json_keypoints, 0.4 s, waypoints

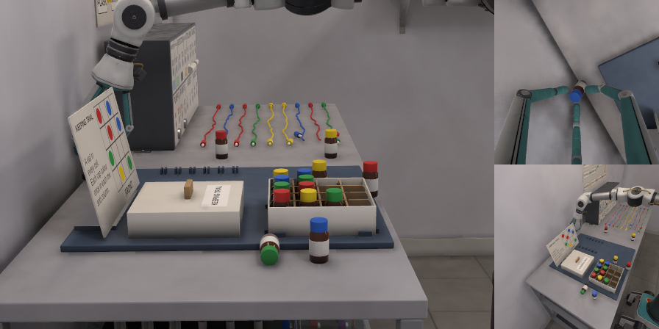R 880 -90 60, 38 3 -93, -52 83 -19, 39, tips 0 -26 199, 22 13 199, -22 13 199. Base. Camera 412 1347 403, 10 -96 -25, -100 -9 -2
{"arm": {"points": [835.1, -92.7, 170.7, 895.6, -114.2, 65.2, 864.7, -65.2, 54.0], "thumb": [0.0, -26.0, 199.4], "index": [22.4, 13.0, 199.4], "middle": [-22.4, 12.7, 199.4]}, "base": [0.0, 0.0, 0.000]}

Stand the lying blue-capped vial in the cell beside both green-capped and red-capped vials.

{"arm": {"points": [834.9, -93.0, 170.8, 893.0, -110.7, 64.3, 866.9, -69.3, 54.9], "thumb": [0.0, -21.0, 199.4], "index": [18.3, 11.0, 199.4], "middle": [-18.4, 10.7, 199.4]}}
